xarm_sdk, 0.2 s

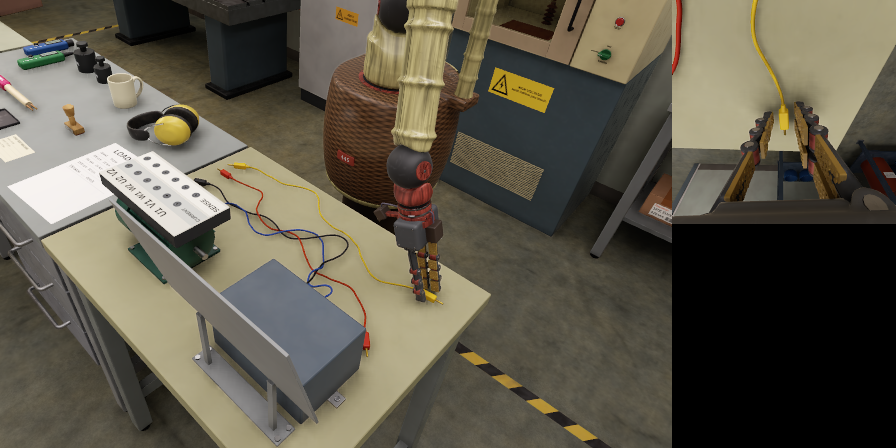R 434 428 26, -4 32 -95, -99 -11 0, 30. Camera 1095 699 757, -60 -47 -65, -67 74 7
arm.set_servo_cartesian([433.7, 427.5, 26.5, 179.8, 18.8, -84.0])
arm.set_gripper_position(192)

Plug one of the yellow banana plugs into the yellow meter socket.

arm.set_servo_cartesian([434.0, 427.7, 24.9, 179.9, 18.8, -83.9])
arm.set_gripper_position(0)
